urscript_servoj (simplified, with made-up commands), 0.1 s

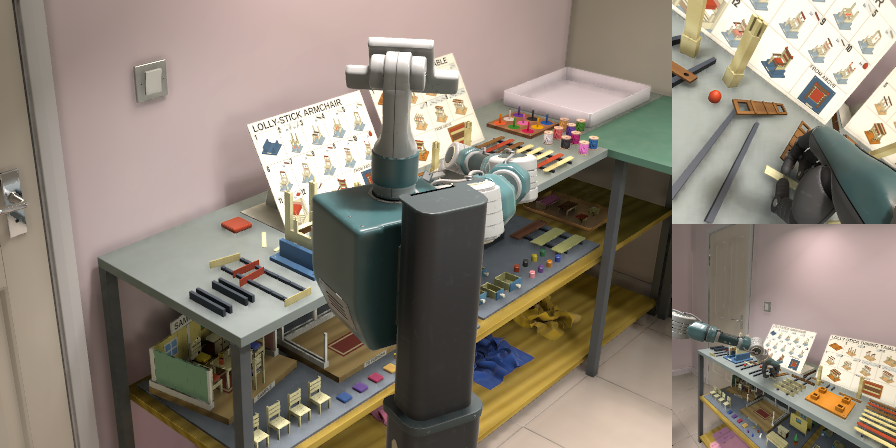R joints 73 52 -86 40 114 -41 -38, 685 -472 0, 4 -1 -100, 97 22 4, 0, tips 17 35 106, 19 55 108, 7 44 65, -10 41 58, -21 40 53. Torso joints 660. Base. Camera -1165 732 1037, 80 -42 -43, -46 -89 1
servoj([1.2697, 0.9020, -1.5041, 0.6955, 1.9817, -0.7142, -0.6642])
rq_move(255)
set_thumb([0.017, 0.035, 0.106])
set_index([0.019, 0.055, 0.108])
set_middle([0.007, 0.044, 0.065])
set_ring([-0.010, 0.041, 0.058])
set_little([-0.021, 0.040, 0.053])
set_torso([0.660])
set_base([0.000, 0.000, 0.0000])

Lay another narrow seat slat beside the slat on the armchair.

servoj([1.3123, 0.9407, -1.5229, 0.7724, 1.9344, -0.7278, -0.5908])
set_thumb([0.019, 0.038, 0.104])
set_index([0.019, 0.051, 0.106])
set_ring([-0.011, 0.042, 0.058])
set_little([-0.021, 0.041, 0.052])
